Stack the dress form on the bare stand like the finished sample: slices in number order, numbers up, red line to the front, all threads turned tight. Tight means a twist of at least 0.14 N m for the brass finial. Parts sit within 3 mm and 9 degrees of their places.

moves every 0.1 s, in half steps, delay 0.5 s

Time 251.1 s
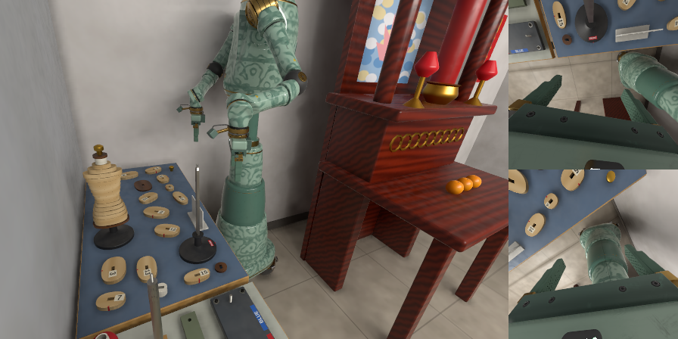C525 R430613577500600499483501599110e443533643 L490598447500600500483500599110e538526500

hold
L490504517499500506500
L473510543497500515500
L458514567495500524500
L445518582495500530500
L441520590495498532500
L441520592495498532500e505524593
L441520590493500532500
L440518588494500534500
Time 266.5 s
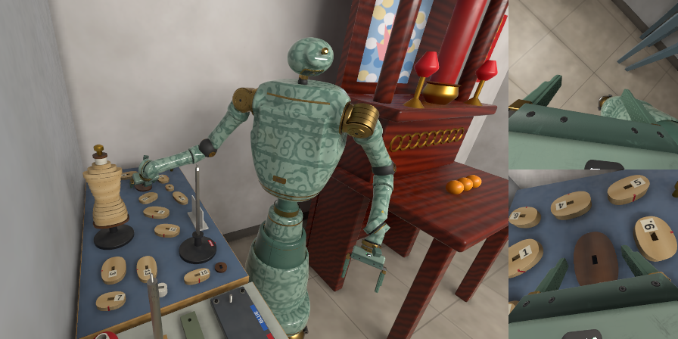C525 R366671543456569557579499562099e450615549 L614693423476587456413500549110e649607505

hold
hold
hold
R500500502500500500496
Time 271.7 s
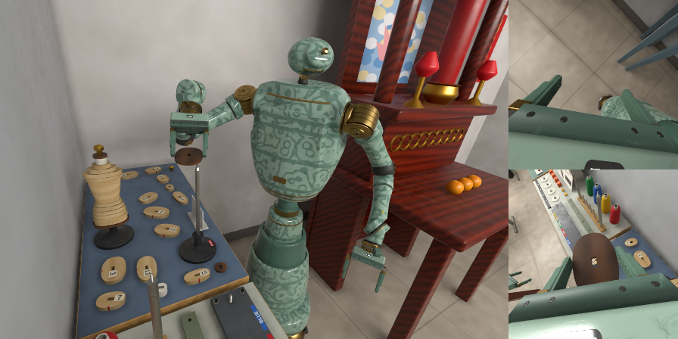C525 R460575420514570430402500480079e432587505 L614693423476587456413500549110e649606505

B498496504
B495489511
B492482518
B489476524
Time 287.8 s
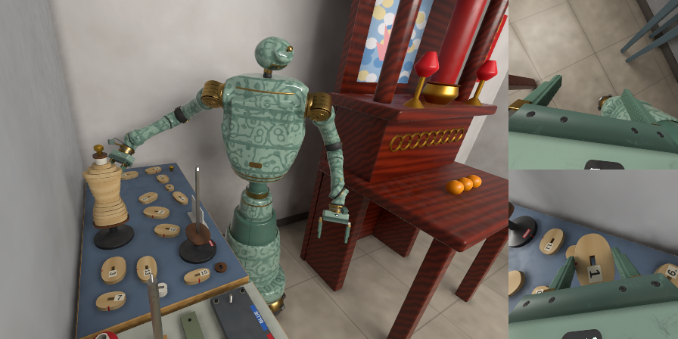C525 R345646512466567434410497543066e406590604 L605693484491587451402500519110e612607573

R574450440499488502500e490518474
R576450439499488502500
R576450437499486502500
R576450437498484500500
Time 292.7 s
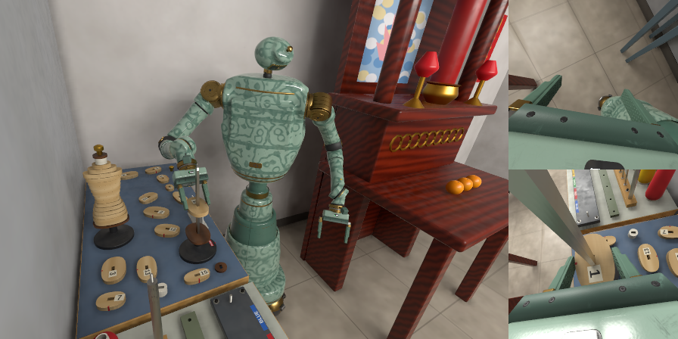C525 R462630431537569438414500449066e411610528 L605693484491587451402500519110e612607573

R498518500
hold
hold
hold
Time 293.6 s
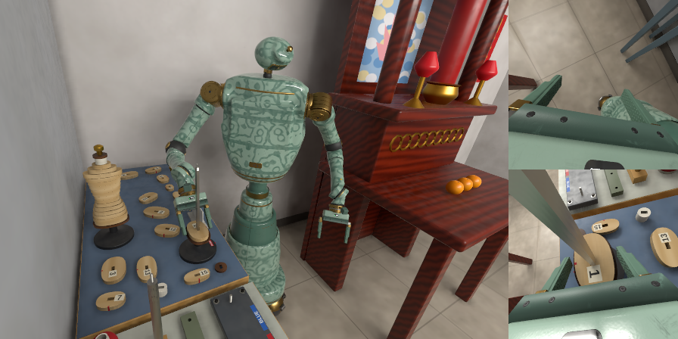C525 R462650431537570438414501449082e415615532 L605693484491587451402500519110e612607573

R493464557495488497500 L397458518494536508500
R514480552492480494500 L398458520494536508500
R520490543492480494500 L398458520496538509500e515494494
R515494531495484495500 L402458519496538509500
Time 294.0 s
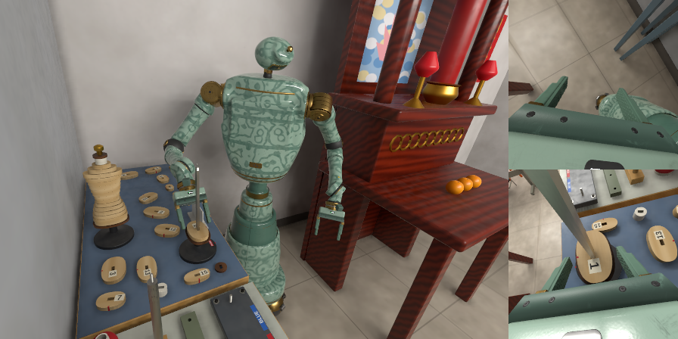C525 R458644437536570438414500450082e409613537 L593688486482585451405499532090e613604575

R508494517 L401458517496538509500
L402458519496538509500
L406460520498538509500
R500500500 L408462519498538509500
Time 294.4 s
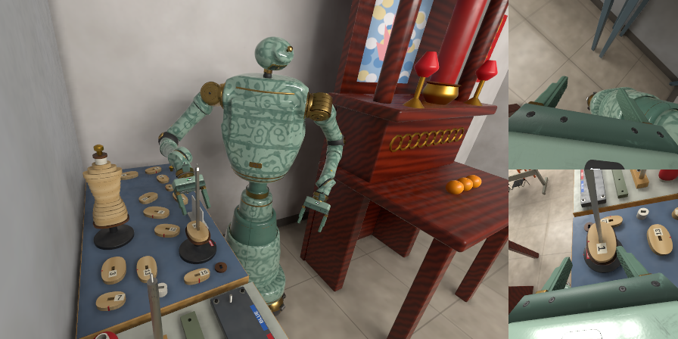C525 R459639448545566440420500440082e402609546 L571679491465582455418496557090e616602576

L408462519498538511500e500528457
L410464519498538511500e495532452
L414464518500538510500e493536444
L418466517500538510500e490538439
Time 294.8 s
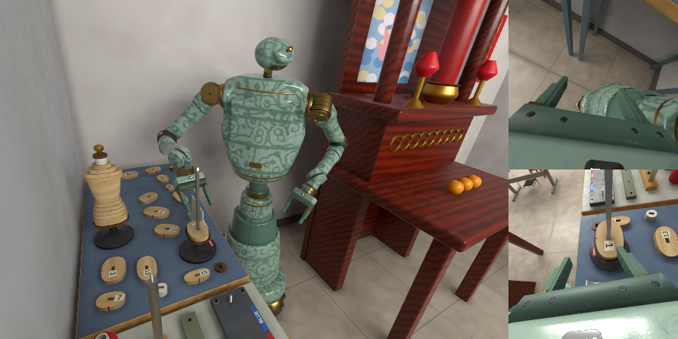C525 R460638450548564441422500437082e400608547 L550670495449578465437493577090e618604571

L422468516500538510500e483538434
L426470517500538510500e478536431
L432474516502538510500e476534430
L437476512502538510500e473532428
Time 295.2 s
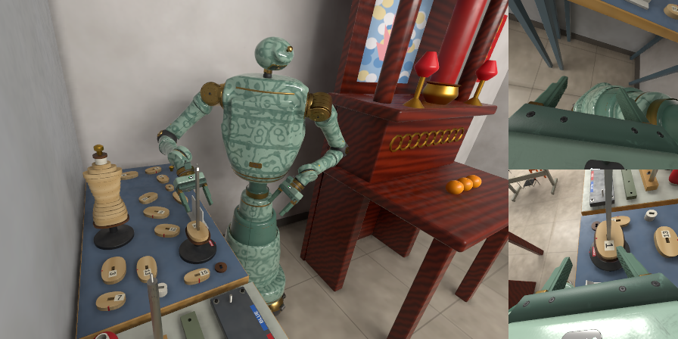C525 R460638450548564441422500437082e401608547 L531663500436574480461491592090e617610561

L453482509502532508500
L468488505501522506500
L484494504501512504500
L496498501
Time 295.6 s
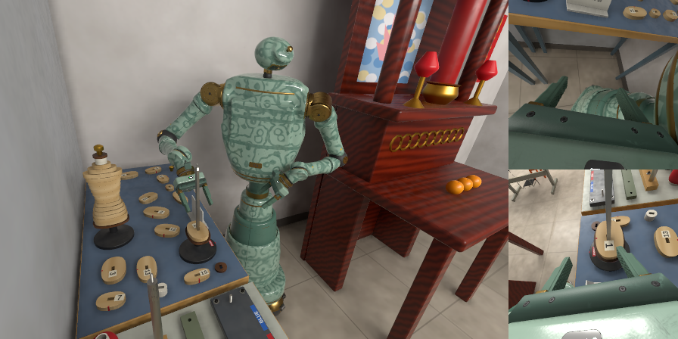C525 R460638450548565441422500437082e401608547 L515656503429570499488489599090e612618548

hold
hold
B500500499
B500500494
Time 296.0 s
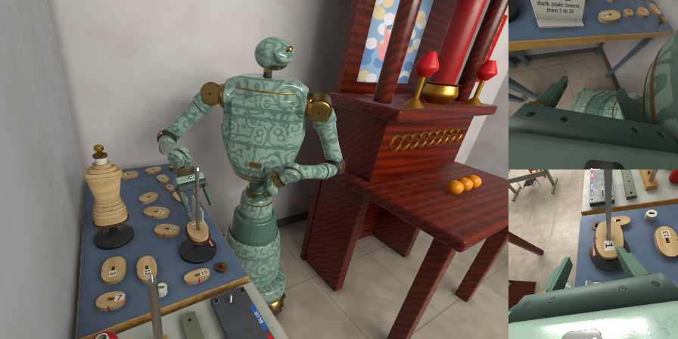C525 R460638450548565441422500437082e401608547 L508654505427567512505488599090e608622538

B501501488
B501501482
B502502476
B502502469
B502502463
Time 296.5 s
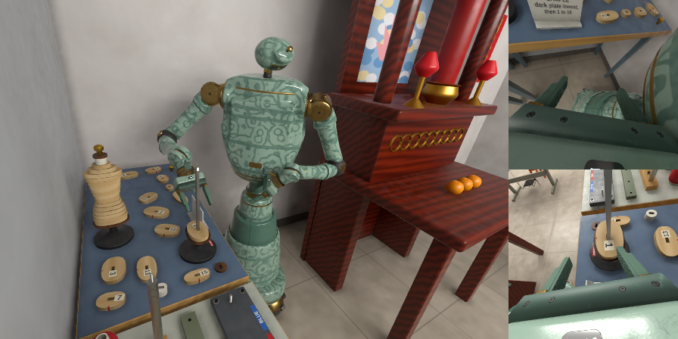C525 R459638451548565440422500438082e400608548 L508654505427567513506488599090e608622537

B503503457
B504503452
B504503446
B504504442
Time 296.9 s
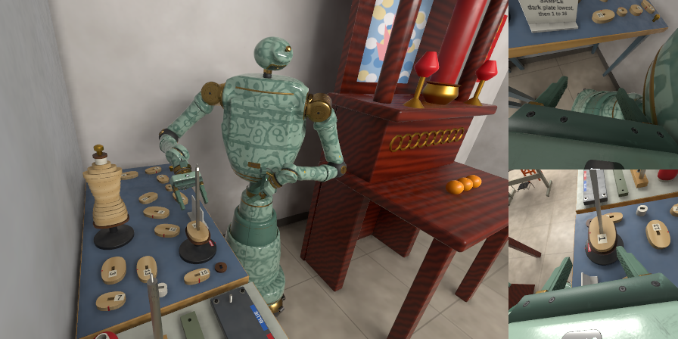C525 R453638454543565437417500444082e401608555 L505654505428567518513488598090e607622530

B504504437
B504504432
B505504430
B505505426
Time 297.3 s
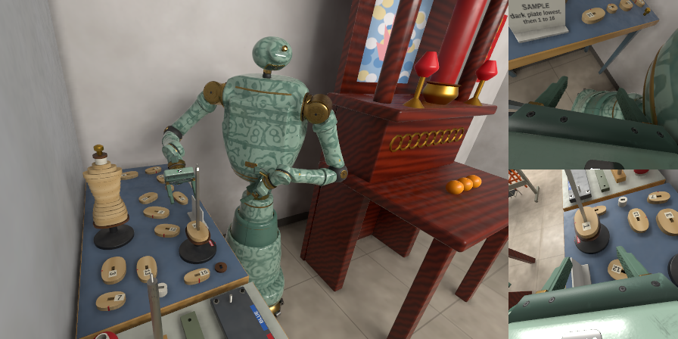C525 R440638463534565432410500456082e403608570 L498654505431567528527488595090e604622516

B505505422
B506505420
B506505418
B506505417
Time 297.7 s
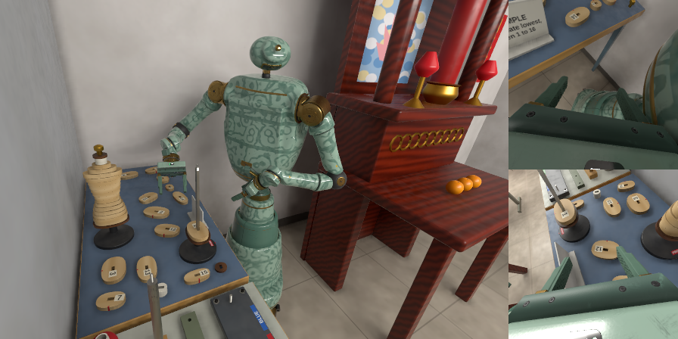C525 R424638478520564426403500475082e409608590 L490654508438567541546488588090e595622497

B506505415
B506505414
B506505415
B506505415
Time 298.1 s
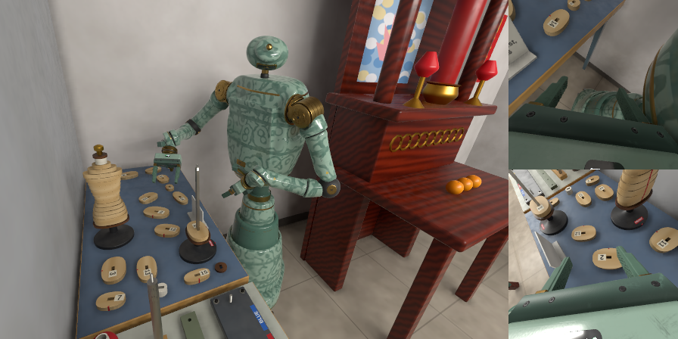C525 R410638499501564424400500499082e423608612 L481654512450567555565488575090e581622477

B506505416
B505505418
B505505418
R502500500500500502500 B506505421
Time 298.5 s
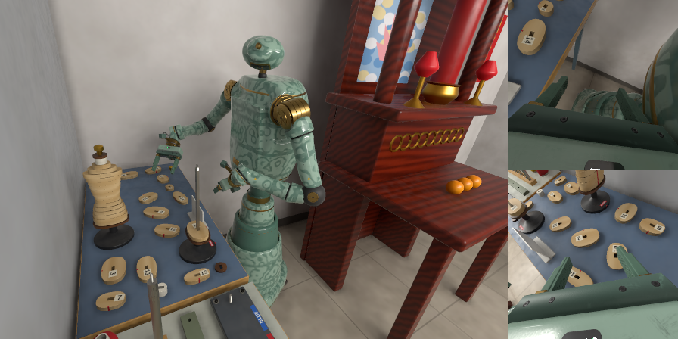C525 R401638525482564426403500524082e442608631 L473654520466567566582488555090e560622460

R500500500 B506505423
B505505427
B504504430
B504504434
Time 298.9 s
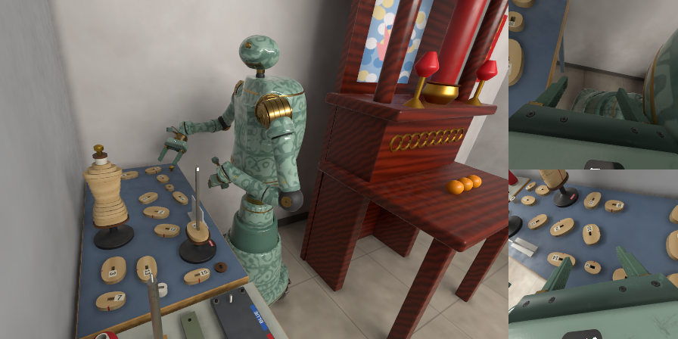C525 R398638552464564433412500547082e465608644 L467654529483567573594488533090e536622449

B504504439
B504504444
B504503449
B503503454
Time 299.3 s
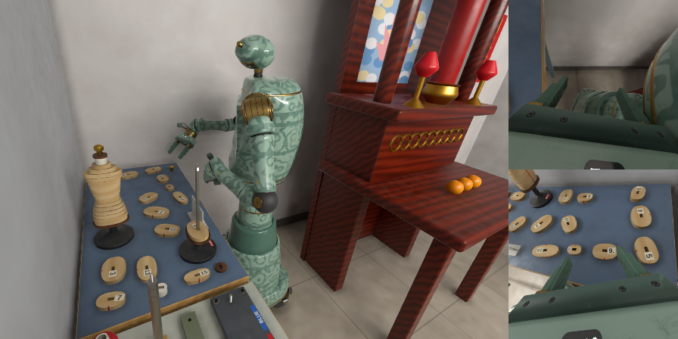C525 R402638576449564443425500566082e487608651 L464654538500567575599488511090e514622445

B503503459
B503502465
B502502471
B501501478
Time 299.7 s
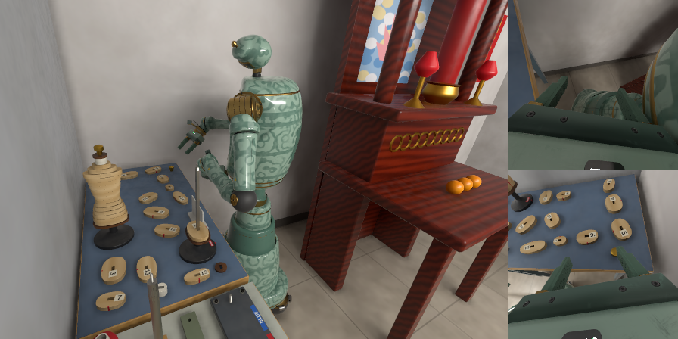C525 R408638593440564452437500578082e505608652 L462654545513567573599488494090e496622445

B501501484
B501501490
hold
hold
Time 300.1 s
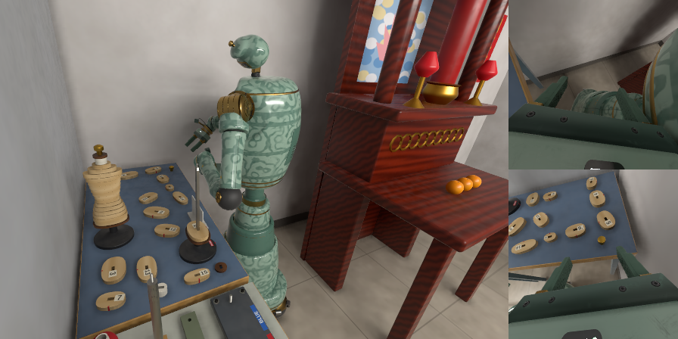C525 R414639603435564459446500584082e517608652 L462654550520567572598488484090e485622446

hold
L500498502500502500500
L503496512502510500500
L505494521506522499500
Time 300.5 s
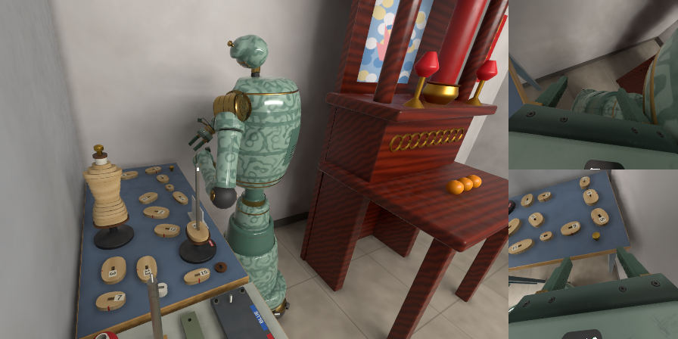C525 R416639606434564461449500586082e520608651 L462654551523567571597488480090e481622447

L503492524507530496500
L501496520505534497500
L492500510505536497500
L483506496507538496500e439496520
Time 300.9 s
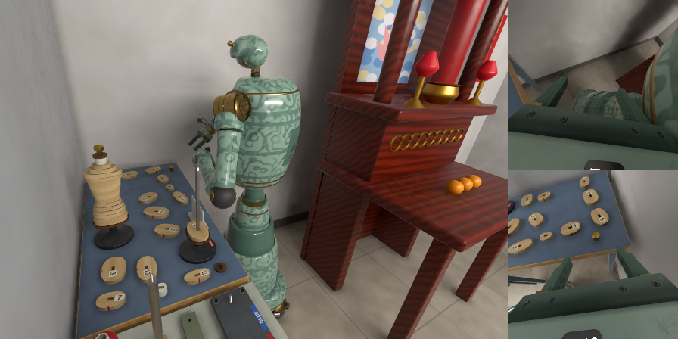C525 R416638606434564461449500586082e520608651 L463654552525566571597488477090e479622448

L469514474506538499500e441490512
L459518458504538499500e441484501
L447522440504538499500e439476494
L436524427504536499500e440472491
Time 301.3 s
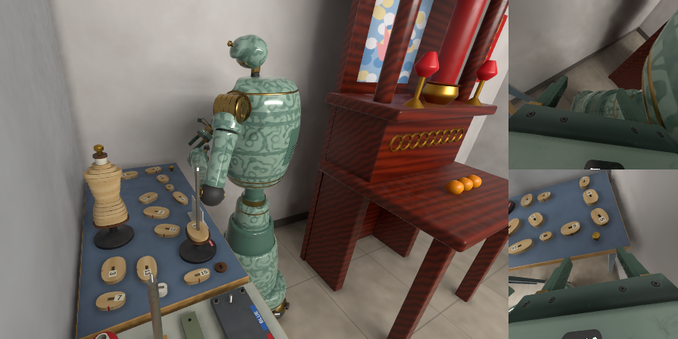C525 R416639606434564461449500586082e520608651 L463653556543563565588487454090e466623454

L432522419502534501500e446470490
L432518417501532504500e449470493
L430516418499532506500
L428514418499532506500
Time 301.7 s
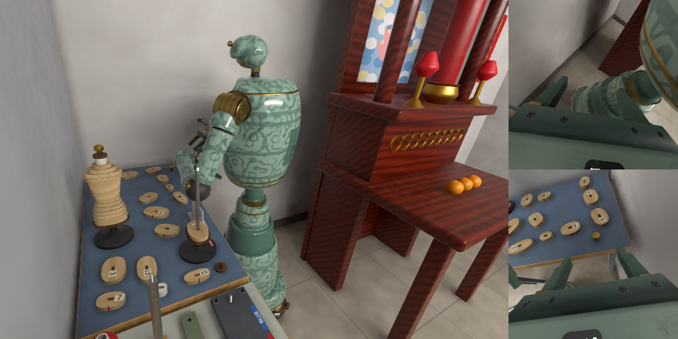C525 R416638606434564461449500586082e520608651 L454657548561560552571488431090e453620455

L426510419501532506500
L423506417501532506500
L422502420500534508500
L420500420500536508500
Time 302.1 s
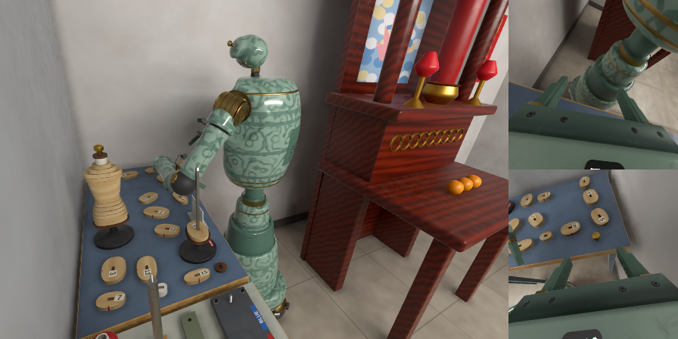C525 R416638606434564461449500586082e520608651 L438661530571560537552491415090e442613453

L420496422502536508500
L419494424502536510500
L419492426504538509500
L424492429504536507500e455458535
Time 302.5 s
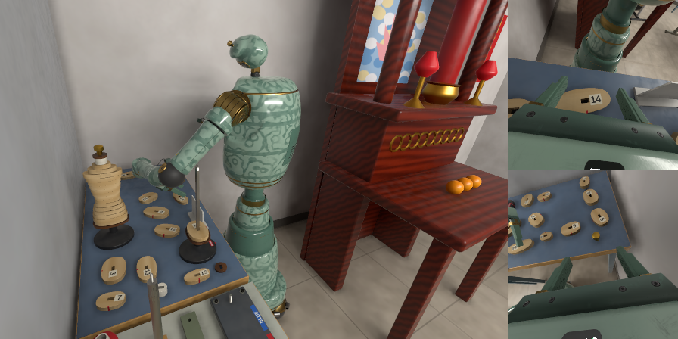C525 R416639606434564461449500586082e520608651 L421662512575563520531494405090e431606455

L435492443502530508500e462464531
L451492458502522508500e475476526
L474496477501512504500e488486517
Le493492506
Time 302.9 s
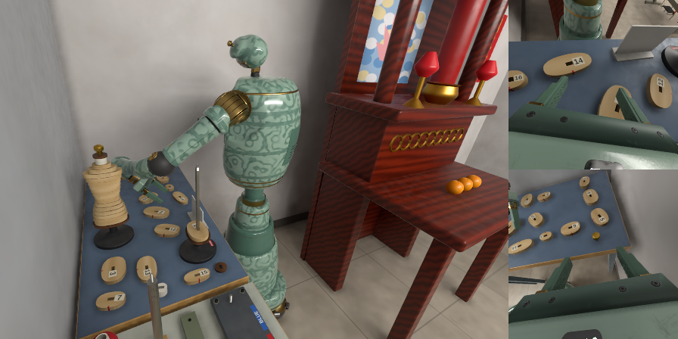C525 R416639606434564461449500586082e520608651 L404660496575567503505498400090e422599461

hold
hold
hold
hold
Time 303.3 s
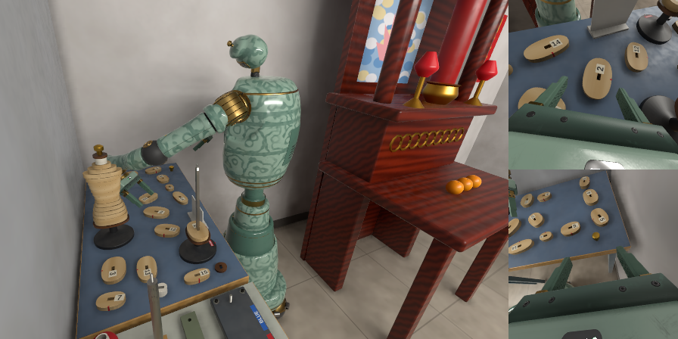C525 R415638606434564461449500586082e520608651 L393658487572569493489501401090e416593467

hold
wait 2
L523518493
L544536488
L556544485
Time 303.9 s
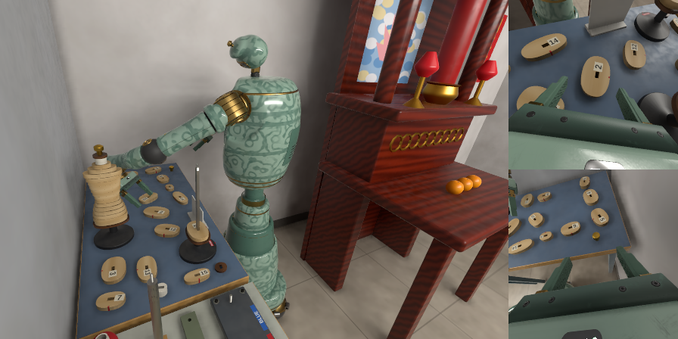C525 R416639606434564461449500586082e520608651 L393659487572569492488500401090e416592467

L555544487
L541534492
L528522496
L514512497
hold
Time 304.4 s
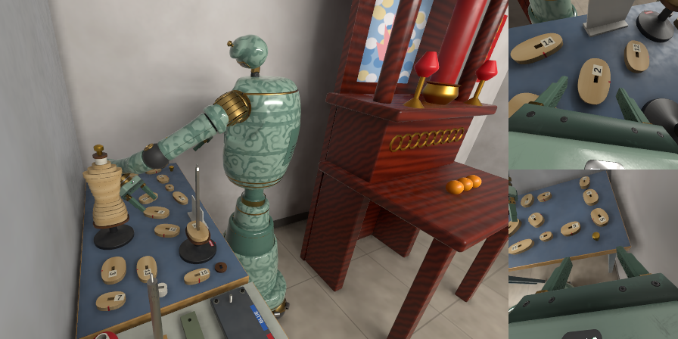C525 R416638606434564461449500586082e520608651 L400665484572569492488500401090e420597461

hold
L500498500500500500477
hold
hold
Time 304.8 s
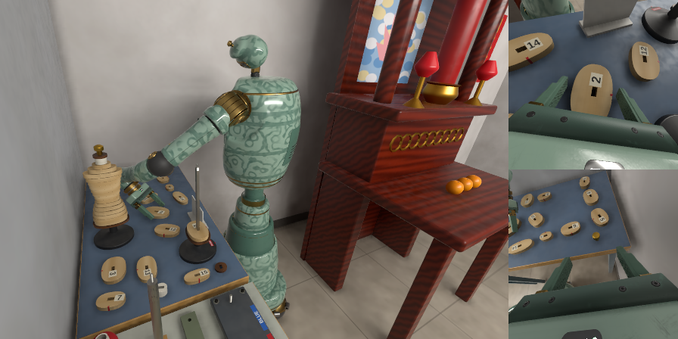C525 R416639606434564461449500586082e520608651 L407671483572569492488500401090e424600457

hold
hold
L500498500498500500496
L500492500
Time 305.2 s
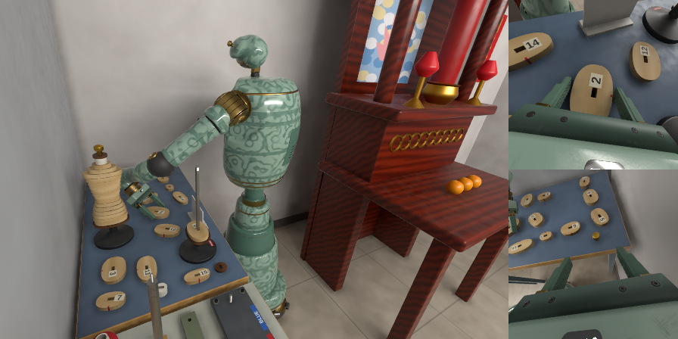C525 R416639606434564461449500586082e520608651 L407671483572569492488500401070e424600457

L500466502500498500500
L501442506500494500500
L503438524500480500500
L506442546501468498500
L507452558501462498500
L508460562501462498500
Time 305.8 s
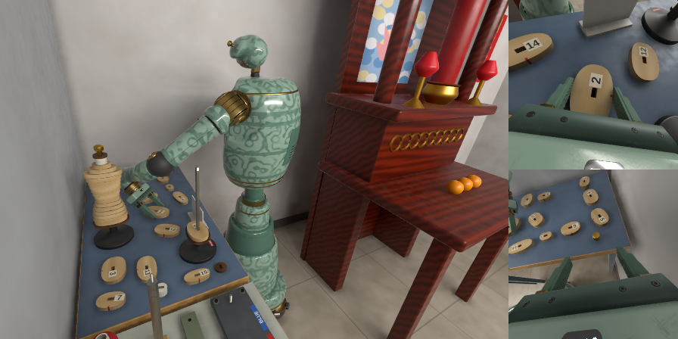C525 R415639606434564461449500586082e520608651 L407668483571570492489499401070e424598455

L508464562502462500500
L507464558500462500500
L506460552500460500500
L506456546502462500500
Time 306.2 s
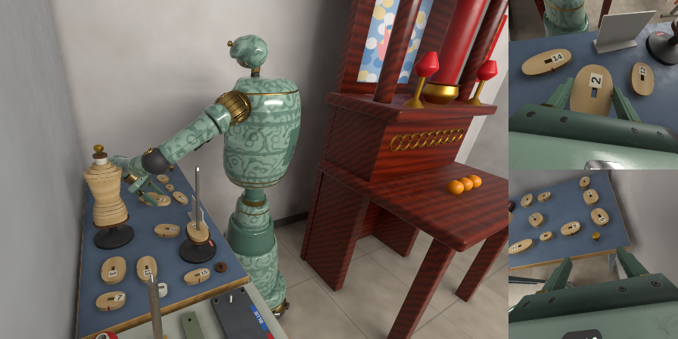C525 R416639606434564461449500586082e520608651 L408656492571570506509500400070e423593448

L505450540502462500500
L504446536502462500500
L503438530501462498500
L502432526500462498500
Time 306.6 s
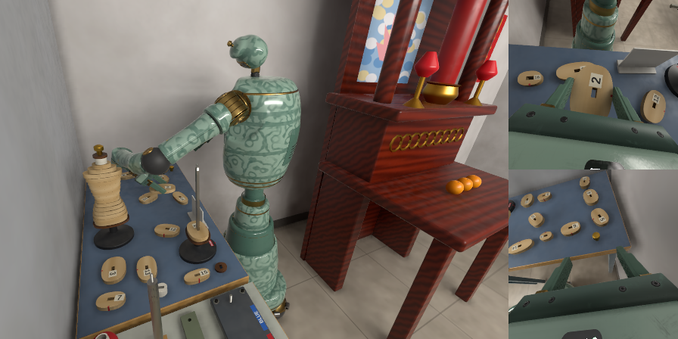C525 R416639606434564461449500586082e520608651 L409648504566570526536500407070e425591444

L501428520500462500500
L500422518502462500500
L497414515502462500500
L495410513501464498500
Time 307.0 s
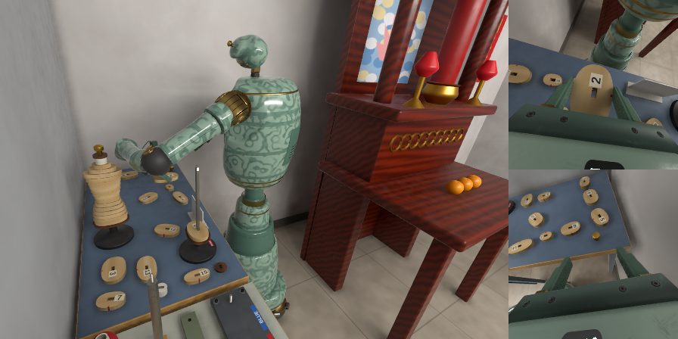C525 R416639606434564461449500586082e520608651 L410637512556570544561500421070e428588436

L495404515500464498500
L495402515500464498500
L492396518502462500500
L492394520502464500500
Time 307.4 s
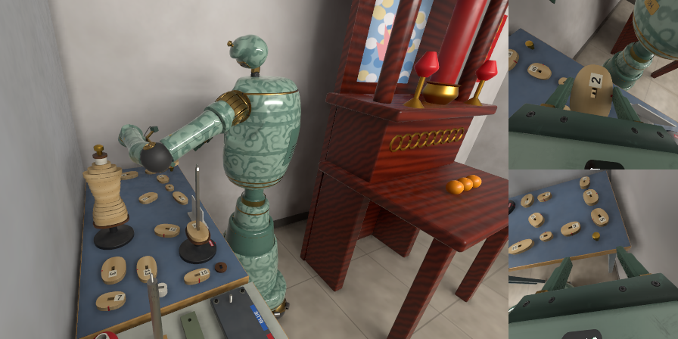C525 R416639606434564461449500586082e520608651 L410620516541570558581501441070e432580428

L491394523500464500500
L491398523500466498500
L492414520501472498500
L493436516502478500500
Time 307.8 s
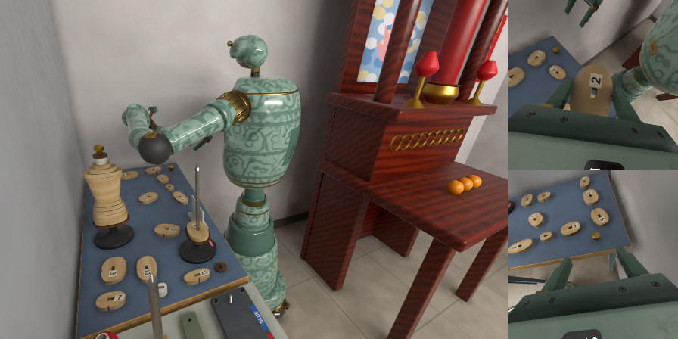C525 R416639606434564461449500586082e520608651 L409599520524570567594500467070e434570422

L496464509
hold
hold
hold
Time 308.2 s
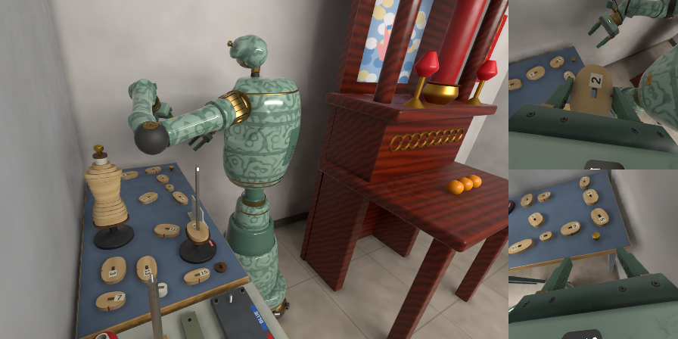C525 R416639606434564461449500586082e520608651 L407578525507570571600500491070e431563423

hold
B497503507
B490508519
B483513533
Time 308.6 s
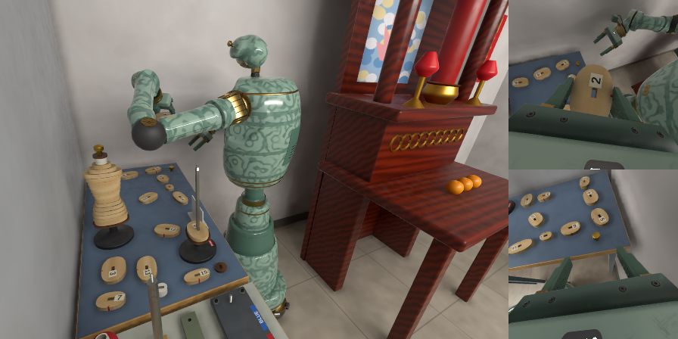C525 R416639606434564461449500586082e520608651 L406573526503570572600500496070e429562424

B477518546
B472522557
B467525566
B464526571
B462527574
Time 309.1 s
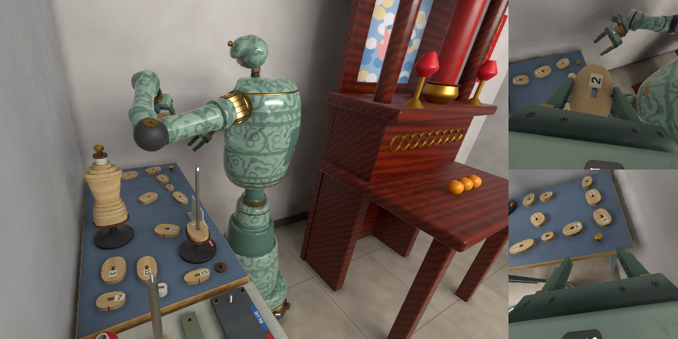C525 R414639600436564458446500584082e517608647 L408573519501570571600500500070e438562416

B462528574
B465527570
B468525565
B472521555
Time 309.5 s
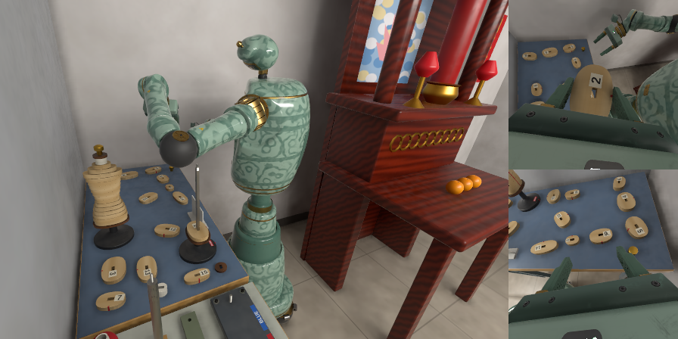C525 R414639568444564448432500573082e505608633 L422573488488570571598500517070e472562390

B477517545
B484512532
B491507518
hold
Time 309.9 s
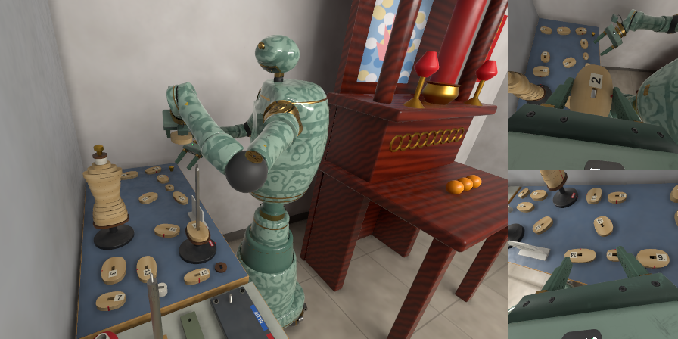C525 R421638531457564437417499556082e496608614 L447573453472569566592500538070e515562370

hold
hold
hold
hold
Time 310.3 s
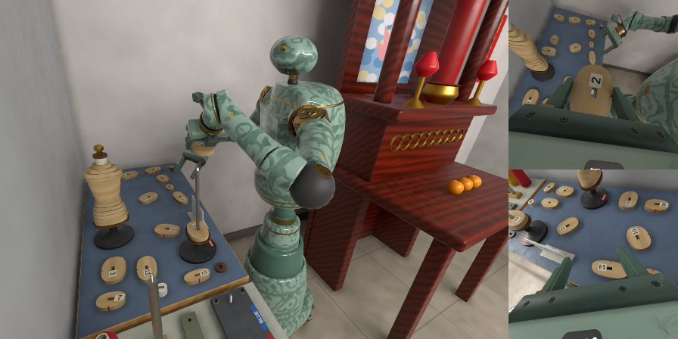C525 R429638511464564432411499546082e494608604 L464573437464569563587500549070e537562363

hold
hold
hold
hold
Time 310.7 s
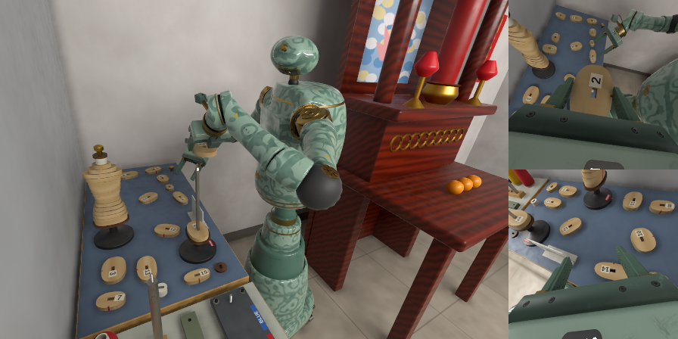C525 R429639511465564432411500546082e494608604 L464573437465570562587500549070e537562363

hold
hold
hold
L483514488500500502500
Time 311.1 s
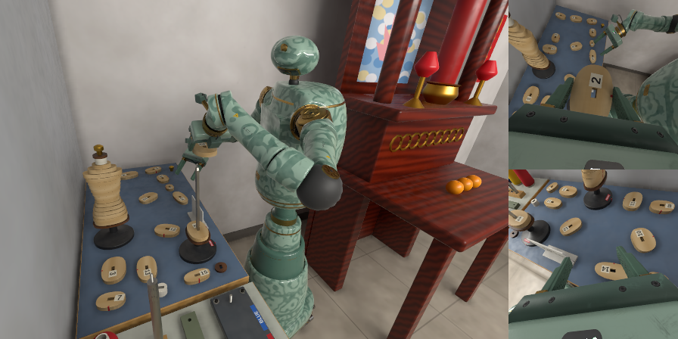C525 R429638511465564432411500546082e494608604 L464573437465570562587500549070e537562363

L466530477501498504500
L474538484
L488540493
L500538498
L502536500
L502534500
